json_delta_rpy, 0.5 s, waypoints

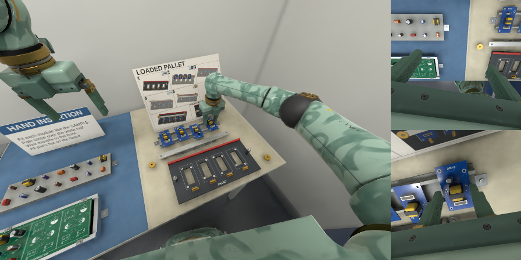R 595 -169 41, 0 0 -100, 23 -97 0, 46. L 456 243 288, 0 0 -100, 0 -100 0, 110. Base. Head -10 50. Camera 153 -13 522, 63 -11 -77, -17 -98 0

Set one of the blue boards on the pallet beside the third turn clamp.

{"right": {"position": {"x": 0.2, "y": -0.2, "z": -6.0}, "rotation": {"roll": 0.0, "pitch": -0.2, "yaw": -0.1}}, "left": {"position": {"x": -0.3, "y": 0.0, "z": 0.1}}, "base": {"forward": 0.1, "left": 0.0, "turn_left": 0.0}}
